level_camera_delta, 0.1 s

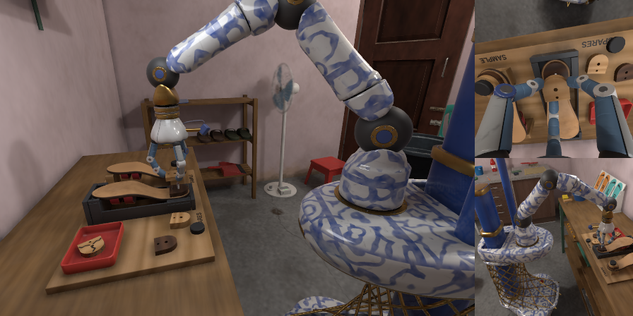R -175 265 603, 0 100 0, -40 0 -92, 41, tips 0 -26 146, 28 16 146, -24 13 146. Base. Camera 375, 0 35 94, 100 1 0

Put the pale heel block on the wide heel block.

R506515500500500500485t500508497i490493496m510495496
